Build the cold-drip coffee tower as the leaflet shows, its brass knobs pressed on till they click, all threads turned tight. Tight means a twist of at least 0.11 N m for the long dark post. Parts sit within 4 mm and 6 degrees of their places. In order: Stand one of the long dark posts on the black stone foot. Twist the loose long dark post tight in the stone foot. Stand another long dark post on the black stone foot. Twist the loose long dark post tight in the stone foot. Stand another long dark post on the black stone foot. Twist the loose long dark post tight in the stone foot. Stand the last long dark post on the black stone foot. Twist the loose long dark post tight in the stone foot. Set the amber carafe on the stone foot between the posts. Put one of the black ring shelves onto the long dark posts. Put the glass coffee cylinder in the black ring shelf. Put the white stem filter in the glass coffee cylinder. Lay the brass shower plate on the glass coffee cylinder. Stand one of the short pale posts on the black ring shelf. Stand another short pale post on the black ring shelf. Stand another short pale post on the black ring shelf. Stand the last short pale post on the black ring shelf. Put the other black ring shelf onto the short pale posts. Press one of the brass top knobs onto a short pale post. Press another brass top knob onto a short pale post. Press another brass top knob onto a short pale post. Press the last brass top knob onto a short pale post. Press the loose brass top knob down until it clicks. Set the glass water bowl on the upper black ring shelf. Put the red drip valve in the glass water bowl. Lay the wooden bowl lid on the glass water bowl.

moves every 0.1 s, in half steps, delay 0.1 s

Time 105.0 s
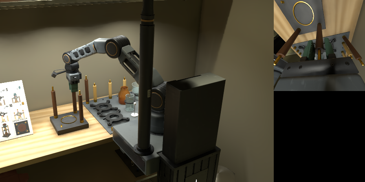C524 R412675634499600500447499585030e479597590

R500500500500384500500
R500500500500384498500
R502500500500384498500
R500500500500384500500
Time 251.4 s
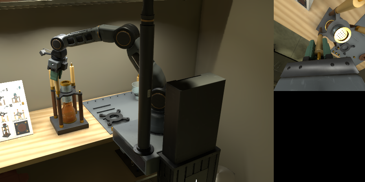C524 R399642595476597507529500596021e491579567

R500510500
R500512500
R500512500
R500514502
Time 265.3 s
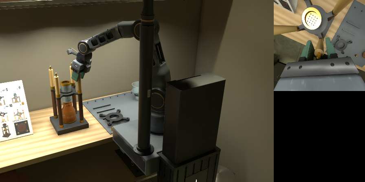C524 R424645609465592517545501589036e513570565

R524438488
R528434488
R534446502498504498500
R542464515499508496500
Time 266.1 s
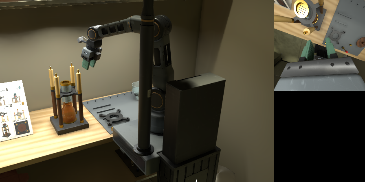C524 R441634613473595517554501584036e524567560

R543602523492520489500
R540610519492520489511
R536614516492520489500
R532614515491518490500
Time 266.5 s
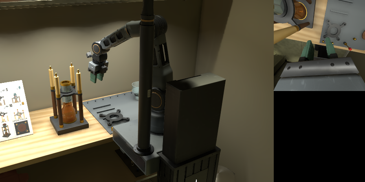C524 R449658617484598514567500574036e517569566

R532612515491518490500
R532612513491520490500
R532612513491520492500
R530612515489520492500
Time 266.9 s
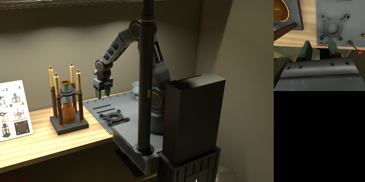C524 R456681620492599509576500565047e509573574

R528610513489518492500
R527606510491518492500
R519584507493514495500
R512558504494510497500
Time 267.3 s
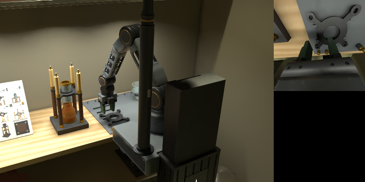C524 R462707623499600501585500553047e495585591

R506530503
R502510500500502500500
hold
hold
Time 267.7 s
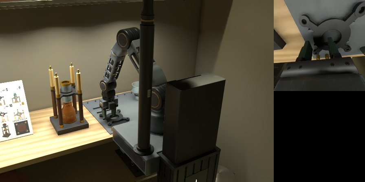C524 R463711624499600500586500551047e493588593

R498512502
R496526501
R498528502
R500522500500500500460
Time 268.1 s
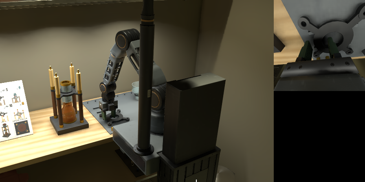C524 R462714624499600500586500551047e492590595

R500512500500500500460
R500502500500500500460
hold
hold
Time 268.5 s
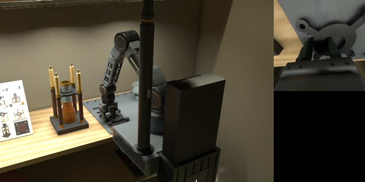C524 R462717624499600500586500551038e491592596

R500500500500500500462
hold
hold
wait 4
R500472500
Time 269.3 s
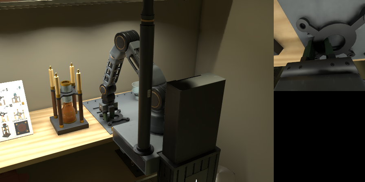C524 R462716624499600500586500551029e491592596

R500444500
R494424499
R486412498
R474396496500502498500
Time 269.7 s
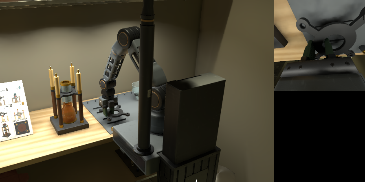C524 R462706624499600500586501551029e495585591

R465386492
R461382492
R461382494
R461384494
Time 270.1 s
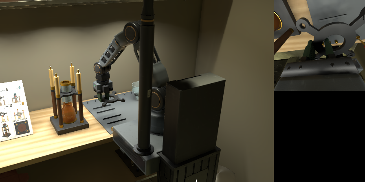C524 R454678622500600501587500550029e505575577

R459384493
R457384493
R455386491
R449388490500502500500
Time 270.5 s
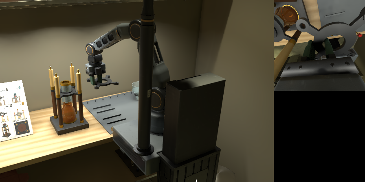C524 R444652620500600500587500550029e508572572

R443392491
R433404487
R423420486
R408450483
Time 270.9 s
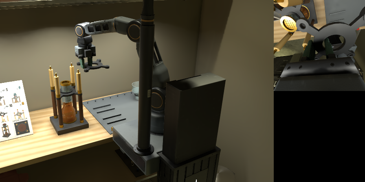C524 R431628617500600500587500549029e502575573

R396480481
R388510480500500502500
R392530478
R415534484
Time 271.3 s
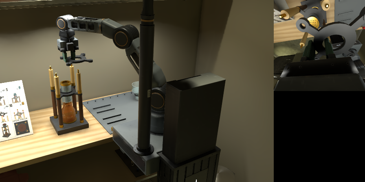C524 R408625612500600500587500549029e482588577

R443530489
R472518496500502502500
hold
R502500502500500500500
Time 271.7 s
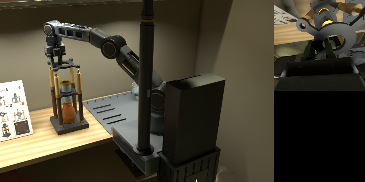C524 R398630609499600500587501549029e476595578

hold
hold
R504504499
R507506497
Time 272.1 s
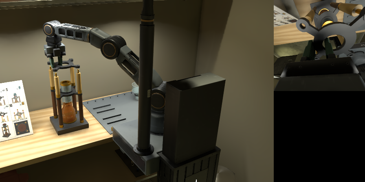C524 R398630610499600500587501549029e476594578

R504506499500498500500
R502510500
R500512500
R500510500
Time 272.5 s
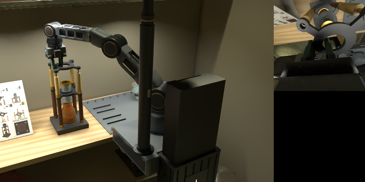C524 R399633609499600500587501549029e477593578

R500508500
R502510500
R502510500
R500510500
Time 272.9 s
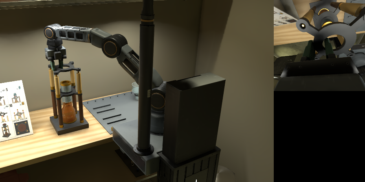C524 R399635609499600500587501549029e477593578

R500510500
R502512500
R502510500
R500508500
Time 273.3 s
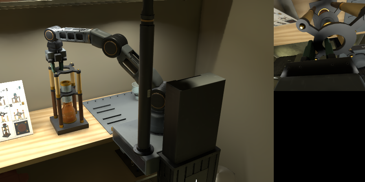C524 R399638609499600500587501549029e477592577

R500510500
R500500500
hold
hold
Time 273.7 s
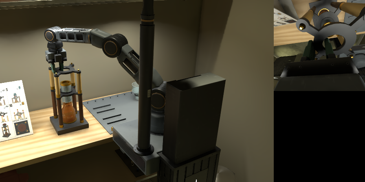C524 R399638609499600500587501549029e477593577

hold
hold
hold
R500500502500500500516
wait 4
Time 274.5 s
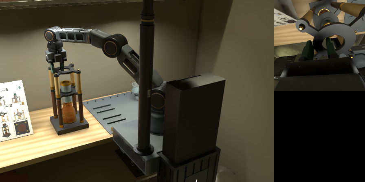C524 R399638609499600500587501549045e477593578

hold
hold
R502486500
R506468501
R525462506502498500500
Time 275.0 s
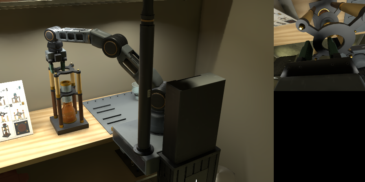C524 R399635609499600500587501549045e478592578

R550470514502496500500
R577472523502492502500
R596468530504490503500
R608472532506490503500
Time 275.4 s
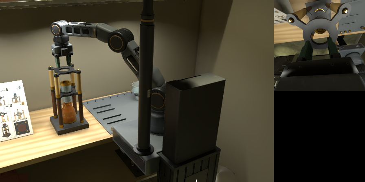C524 R409629613498600501585501553045e487584576

R614480533506488503487
R614498535506488501500
R610520534506488501500
R604540531504488503500
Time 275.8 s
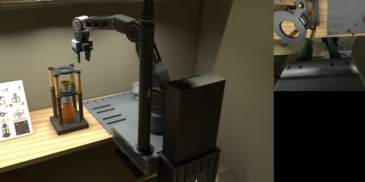C524 R437626621495600506580500561040e511571570

R600556530504488503500
R593570529506488503500
R585578526506490503500
R581582523504490503500
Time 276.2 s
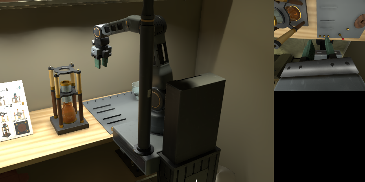C524 R458640628491599509574501568032e521568566

R581584525504490503500
R581582525504488503500
R581582523504488503500
R581582523504490503500
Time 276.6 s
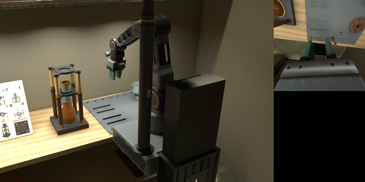C524 R474656633488599510568501573032e523568567

R581582525504490503500
R579584525505490505500
R579584523505490505500
R577586523504490503500
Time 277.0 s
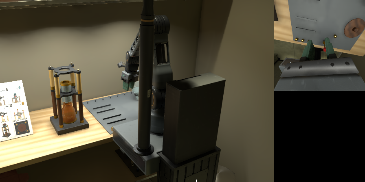C524 R494677640483598512561500579032e524570578

R573590524504488503500
R564594520503488505500
R552596517503490505500
R535584512504492503500
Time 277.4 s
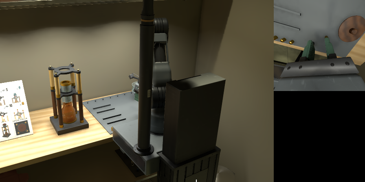C524 R510698645479597513554500584032e527579597

R517564507502494500500
R506536503502496500500
hold
hold
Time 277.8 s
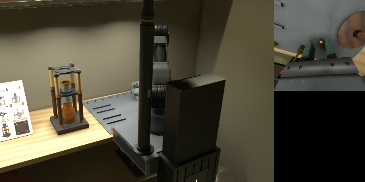C524 R513710646477596514551500586032e528584604

hold
hold
R499520504500498500500
R499538508
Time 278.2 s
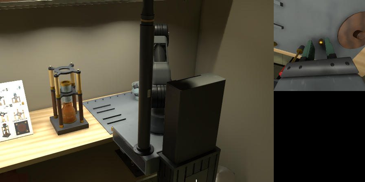C524 R513711646477596514551499586032e527585606

R499540506
R500528502500500500468
R500514498
R500504500
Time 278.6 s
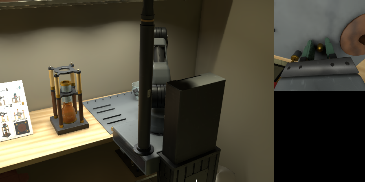C524 R513718647477596514550499586032e527590611

hold
hold
hold
hold
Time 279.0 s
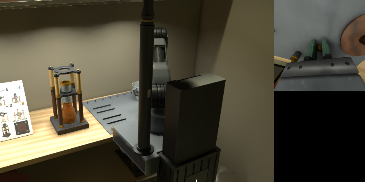C524 R513718647477596514550499586017e527590611

hold
R500474500
R500448500
R500444498
R498452500
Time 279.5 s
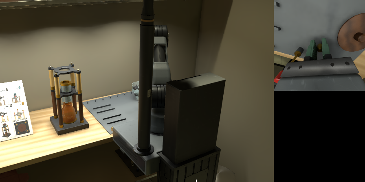C524 R513709647478596514550499586017e527584604

R484460499
R464462494500498502500
R441448488
R422434483500498500500
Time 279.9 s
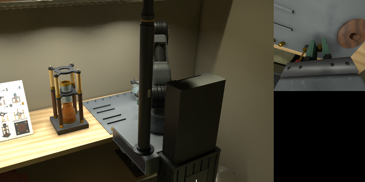C524 R508701646477596514550500587017e526580599

R410426481500498500500
R408424483500498502500
R407424485500498502500
R406424483
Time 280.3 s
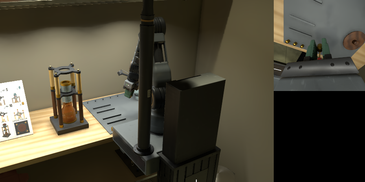C524 R485682641477596514548499588017e520572581

R406424483498498500500
R408424483
R406424483500498502500
R406424483500496502500
